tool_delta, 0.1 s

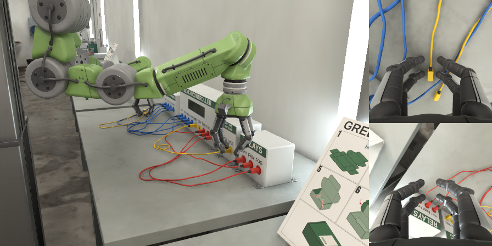R 127 308 799, 0 100 0, -89 0 45, 22, tips 18 -19 147, 18 19 146, -18 20 147, -18 -19 147. L -214 439 1633, 0 100 0, -99 0 15, 24, tips 18 20 146, 18 -20 147, -18 -20 147, -18 20 146. Base. Camera 454, 0 29 96, 100 0 0

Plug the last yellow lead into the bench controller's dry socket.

R500500500500500500499t500500500i500500500m500500500r500500500 L500500500500500500498t500498500i500502500m500502500r500498500
